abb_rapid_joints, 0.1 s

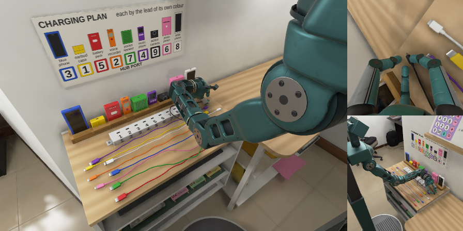R joints 11 29 67 -77 -73 -99, 558 -287 25, 8 -63 -77, -10 76 -64, 21, tips 0 -18 153, 18 10 153, -16 9 153. Torso joints 632. Base. Camera 10 283 592, 61 -42 -67, -55 -83 1
MoveAbsJ [10.8,29.1,66.7,-77.5,-73.4,-99.1], vmax, fine, tool0;
g_MoveTo 21.4;
Set_thumb [0.0,-17.8,152.5];
Set_index [18.1,10.4,153.4];
Set_middle [-15.8,9.1,152.7];
Set_torso [631.9];
Set_base [0.0,0.0,0.0];

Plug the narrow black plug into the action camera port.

MoveAbsJ [10.9,29.9,65.9,-77.5,-73.3,-99.0], vmax, fine, tool0;
g_MoveTo 19.2;
Set_thumb [0.0,-17.7,152.5];
Set_index [16.1,9.2,152.8];
Set_middle [-15.7,9.4,152.9];
